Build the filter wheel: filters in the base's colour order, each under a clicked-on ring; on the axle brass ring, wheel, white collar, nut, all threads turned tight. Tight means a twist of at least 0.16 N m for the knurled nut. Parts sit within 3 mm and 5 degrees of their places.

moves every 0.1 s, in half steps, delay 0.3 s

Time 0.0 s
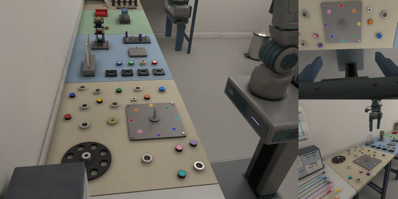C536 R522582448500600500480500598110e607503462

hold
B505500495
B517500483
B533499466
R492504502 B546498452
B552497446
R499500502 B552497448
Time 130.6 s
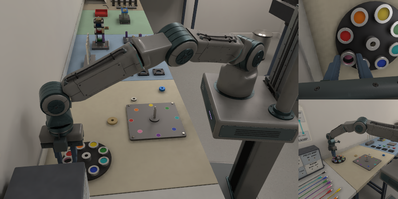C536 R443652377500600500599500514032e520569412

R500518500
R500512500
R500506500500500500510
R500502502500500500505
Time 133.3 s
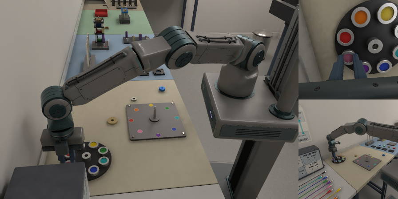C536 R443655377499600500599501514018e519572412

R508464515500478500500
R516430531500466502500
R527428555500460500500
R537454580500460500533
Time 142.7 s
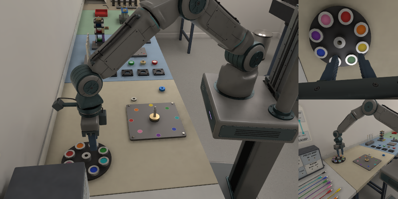C536 R458648388500600500486500599040e524545426

hold
R500500500
hold
hold
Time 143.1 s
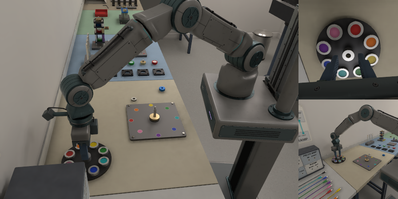C536 R455651385500600500486500599040e522550424

R500516502
R500532502
R500534500
R500522500
R500510500
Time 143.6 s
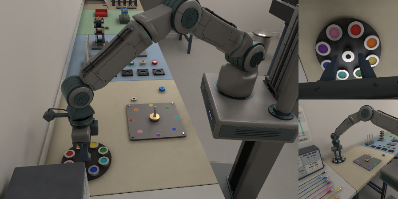C536 R455653385500600500486500599040e522550424

hold
R500500500
R500500500500500500460
hold
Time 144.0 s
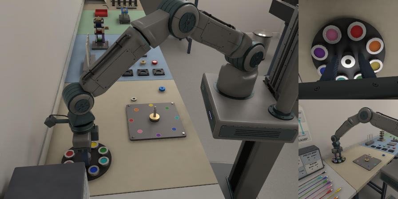C536 R455657385500600500486500599040e520553423

hold
hold
hold
hold
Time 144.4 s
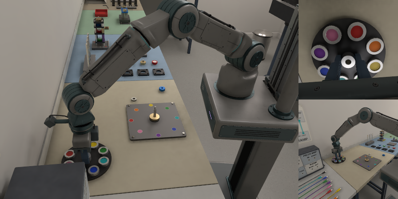C536 R455657385500600500486500599028e520553423

R508484508
R519466518500496500500
R542452539500492500500
R564446561500490500500
R572448572500488500500
R575454575500488500500
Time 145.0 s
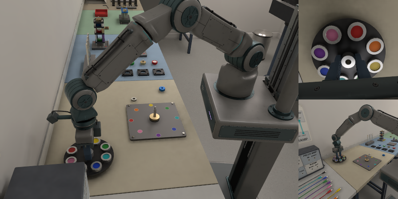C536 R459652389500600500483500599028e524545427

R577460574500488500500
R577462574502488500500
R577464574501488498500
R577468574500488498500
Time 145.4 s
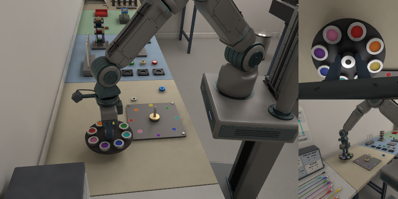C536 R474644403499600500476500597028e532531435

R579472576500488500500
R580474578502488500500
R577482574502488500500
R572490570500488500500
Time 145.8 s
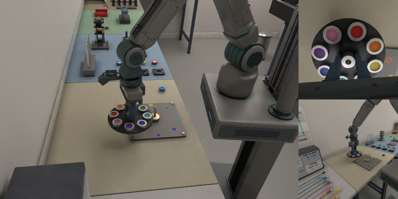C536 R491637419500600499467500594028e545517446

R558504556500488498500
R540514540500488498500
R519514520502492500500
R506508507502496500500
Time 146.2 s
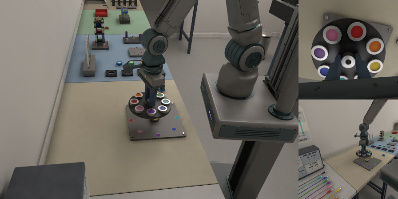C536 R507635434499600500458500591028e558509455

hold
hold
hold
hold
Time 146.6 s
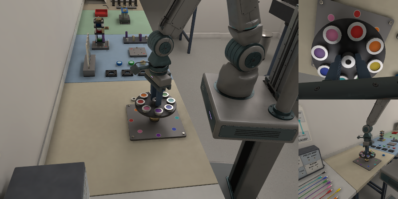C536 R511638438500600500453500588028e560508457

R500502500
R500510500
R502518500
R500522500
R500528502
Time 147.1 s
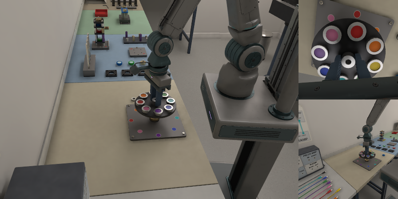C536 R511638438500600500453500588028e559508457

R500534500
R500538500
R500534500
R500522500
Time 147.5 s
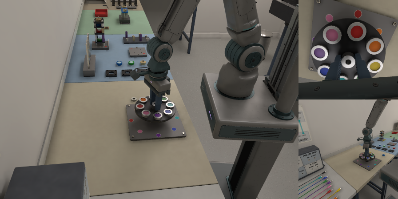C536 R511645438500600500453500588028e552512454

R500508500
hold
R500502500500500500510
R500502500500500500508
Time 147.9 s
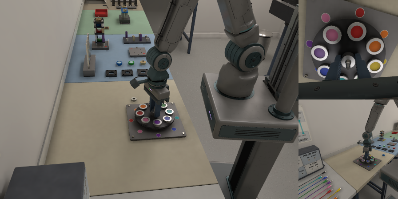C536 R511652438500600500453500588028e547514453

hold
hold
hold
hold
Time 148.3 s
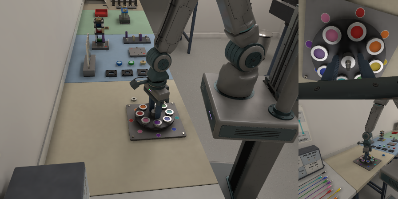C536 R511652438500600500453500588036e547515453

R500484502500496500500
R500464502500494500500
R499438504500486500500
R493422512500480500500
R478436536500476500500
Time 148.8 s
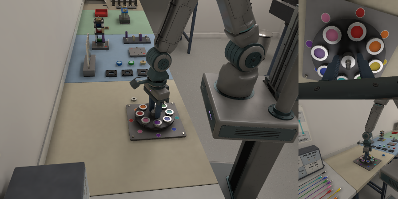C536 R511651438500600500452500588036e548514453

R461466562500476500500
R450498575500476500500
R448520578500476500500
R450534577500476500500
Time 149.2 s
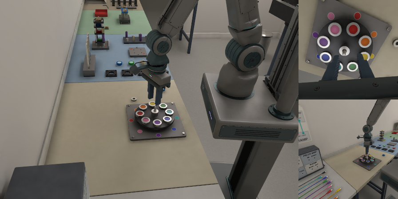C536 R508636444500600500439500579036e559508461

R452542575500476500500
R458548565500476500500
R465550553500476502500
R476546536500476502500
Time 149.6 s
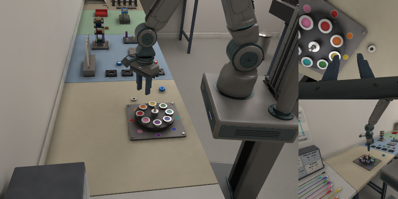C536 R498640459500600500427500568036e551511467

R485536522500478502500
R492522510500484500500
R499510502500492500500
hold
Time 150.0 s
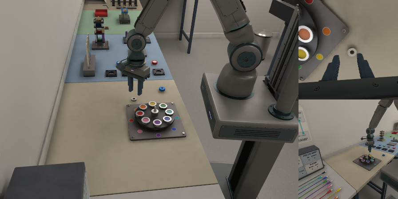C536 R490650471500600500416500554036e539519474

hold
hold
hold
R500514500
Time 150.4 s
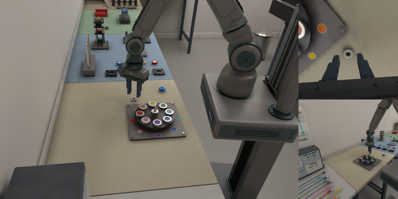C536 R489653472500600500412500547036e537521476

R500530500
R500532500
R500522502
R500510502
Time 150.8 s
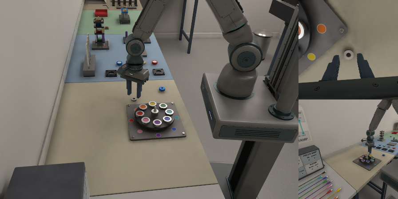C536 R489655472500600500412500547036e536521476

hold
hold
R500500500500498500464
hold
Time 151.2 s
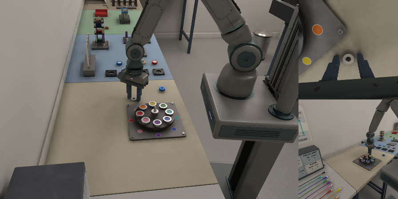C536 R489660472500600500412500547036e532524476

hold
hold
hold
hold
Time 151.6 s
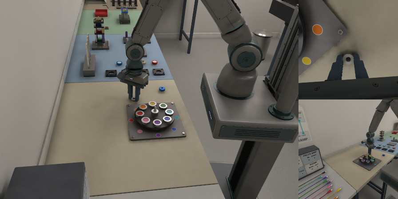C536 R489660472500600500411500546022e532524476

R500486500500496500500
R501472498500490500500
R509452488500480500500
R518440473500468500500
R529440456500462500500
R536448444500462500500
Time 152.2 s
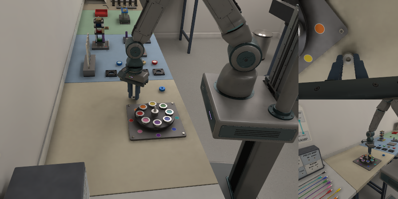C536 R489657472500600500410500543021e535522476

R541458437500462500500
R544468434500462500500
R546476432500462500500
R545482430500462500500
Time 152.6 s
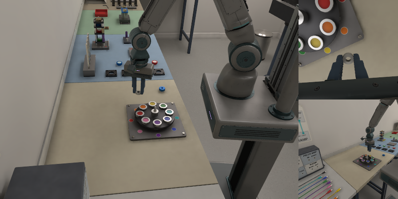C536 R496643461500600500401500515021e549513473

R542492435500462498500
R536500444500462498500
R524506462500462500500
R515510476500464500500
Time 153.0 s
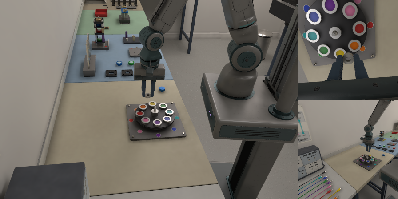C536 R506638446499600500401499485021e555509468

R509510488498474500500
R503506495498486500500
R500502500500494500500
hold
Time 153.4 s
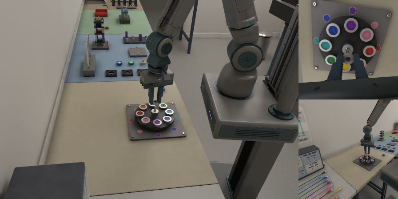C536 R511640438500600500409500459021e554510466

hold
hold
R500506500
R500514500
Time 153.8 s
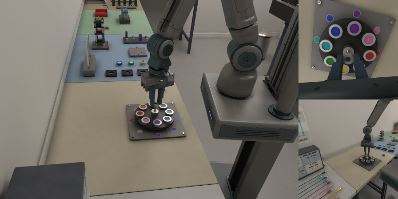C536 R511640438500600500411500455021e554510466

R500520500
R500522500
R500522500
R500520502
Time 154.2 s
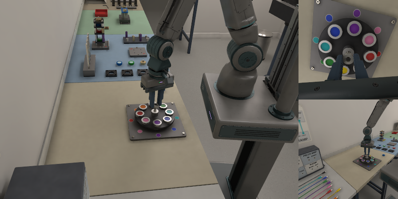C536 R511642438500600500411500455021e553510466

R500514500
R500510500500500500510
R500504500500500500508
hold
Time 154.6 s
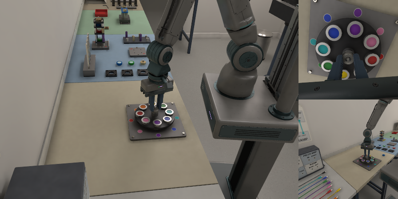C536 R511647438500600500411500455021e548513465

hold
hold
hold
R500482502500496500500
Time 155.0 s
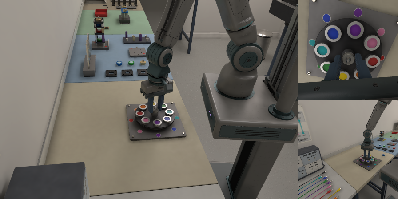C536 R511648438500600500411500455029e547513465

R501462506500490500500
R505452532500480500500
R510458561500470500500
R516480587500464500500
R519502598500464500511
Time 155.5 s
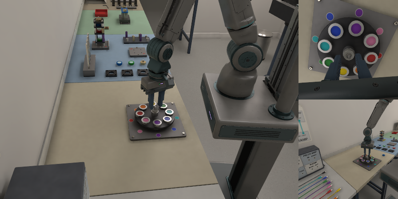C536 R511641441500600500415500448029e554510468

R519516600500464500500
R519522600500464500500
R519528598500464500500
R516532597500464500500
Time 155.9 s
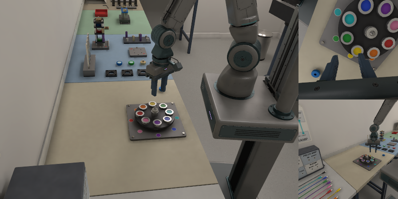C536 R515639459500600500429500430040e561508475

R515536593502464500500
R516536585502462500500
R513532565500464500500
R508528543500466500500
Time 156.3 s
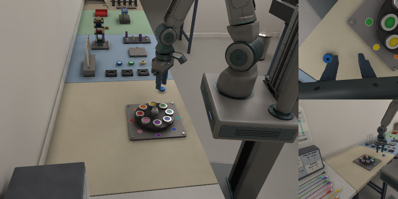C536 R519646480500600499451499413040e561509486

R503518522502476500500
R500510508502486501500
hold
R502500500
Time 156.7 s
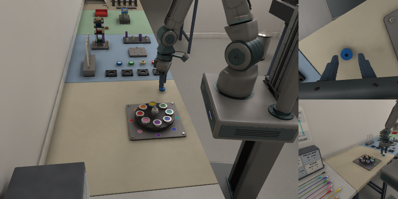C536 R521653493500600499475500403040e558514497

hold
hold
R500514500
R500526500e467514499
R498528500e467514498
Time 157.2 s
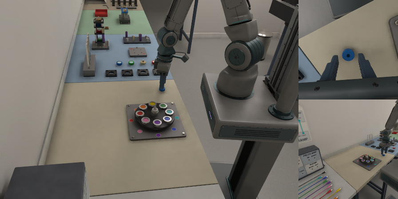C536 R521653493500600500479500402040e557514498

R500520500e475512498
R502510500e487506499
Re496502499
hold
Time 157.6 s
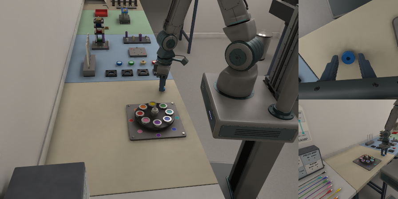C536 R521658493500600500479500402040e552516497

R500500500500500498460
hold
hold
hold
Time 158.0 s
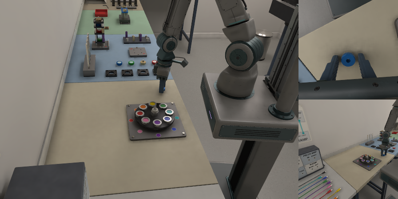C536 R521659493500600500479500402040e550517497

hold
hold
R499486494500496502500
R496470484500490502500
R492458457500480500500
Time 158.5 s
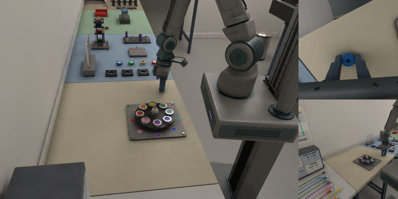C536 R521659493501600500479500402027e550517498

R486454431500470498500
R484456415500466498500e522480460
R485460409498464500500
R485462407498464500500
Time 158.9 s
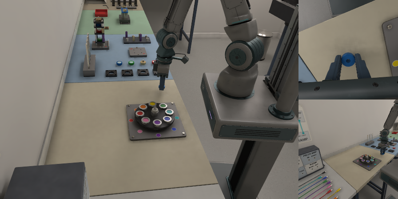C536 R520652486500600500490500401027e555514496

R483466408500466500500
R482470406500466500500
R482472406498464500500
R483478411498464500500
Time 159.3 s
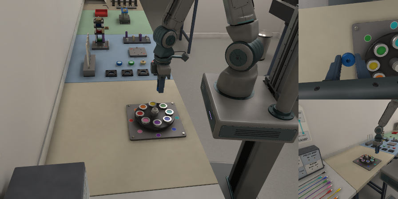C536 R516642464500600501520501402027e559510485

R485488417498466500500
R489500435500466498500
R492510457500468500500e457522510
R495512479498476500500e466520520
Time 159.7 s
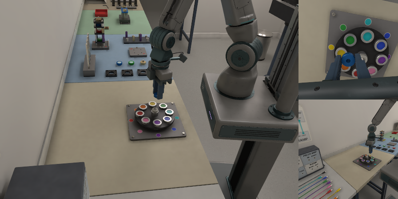C536 R513638447500600500543500410027e557510482

R499506494498486500500e481512517
hold
R500500500
hold
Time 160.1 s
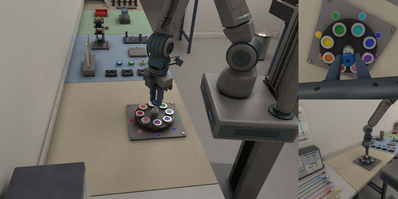C536 R511639438500600500560500420027e548514483

hold
R500508500
R500514500
R500516500
R500514502
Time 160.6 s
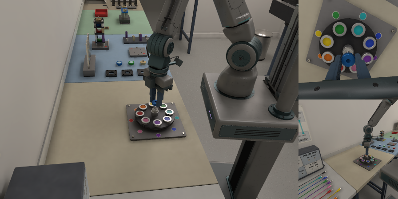C536 R511640438500600500561500421027e547515484

R500512500
R500508500
R500504500
hold
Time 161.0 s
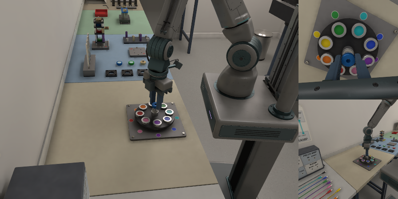C536 R511643438500600500561500421027e545516483

hold
R500504500500544500500
R500504500500588500500
R500504500502606500500
R500504500500608500500
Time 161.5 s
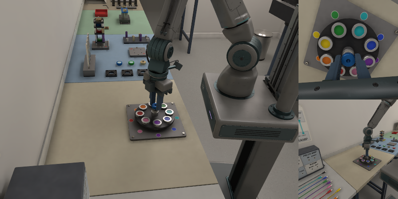C536 R511643438500600500561500421027e544516483

R500504500500606500500
R500504500500606500500
R500504502500608500500
R500504502500608498500
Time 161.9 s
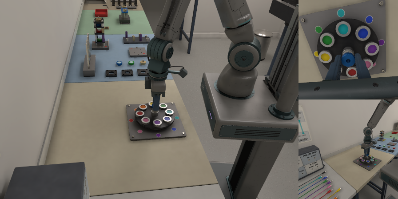C536 R511643438500600500494500400027e547513475

R500504502500608498500
R500502502500608500500
R500502502502606500500
R500502502500606498500
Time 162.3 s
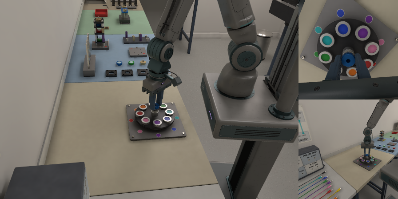C536 R511643438500600500425500434027e550512468

R500502502500608500500
R500502502502608500500
R502502501500606498500
R502502501500606498500
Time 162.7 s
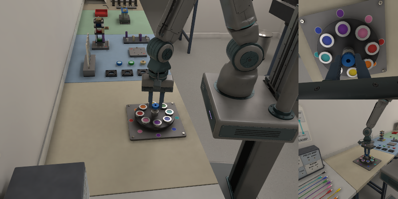C536 R511643438500600500400500508027e552511463

R502502501500606498500
R502502501500608498500
R502502501500608498500
R502502501500606498500
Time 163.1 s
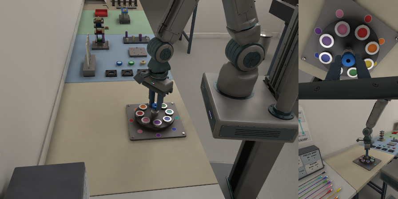C536 R511643438500600500437500577027e554510457

R502502501500606498500
R502502500500606498500
R502502500500606500500
R502502500500606500500
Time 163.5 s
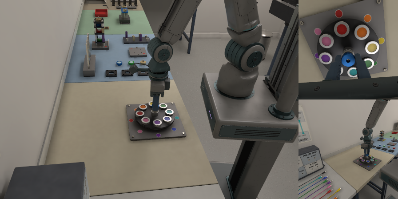C536 R511643438500600500512500599027e556510452

R502500500500606498500
R502500500500606500500
R502500500500606500500
R501500498500606500500
